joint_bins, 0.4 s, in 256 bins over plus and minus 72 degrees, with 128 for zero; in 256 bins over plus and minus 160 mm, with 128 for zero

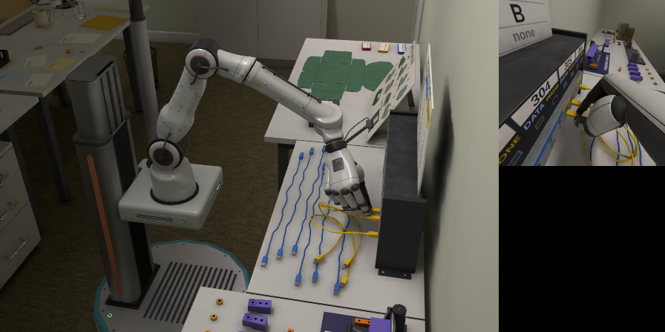R joints -1 18 103 -71 56 122, 721 -123 92, 48 0 -88, -1 -100 0, 0, tips 21 54 175, 24 77 178, 9 64 90, -14 60 80, -31 59 73. Torso joints 354. Base. Camera 719 -1508 1144, -21 81 -55, 97 23 -3

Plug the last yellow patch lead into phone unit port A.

128 128 128 128 128 128 11 127 114 131 126 146 132 127 126 138 128 127 133 128 125 135 128 128 128 128
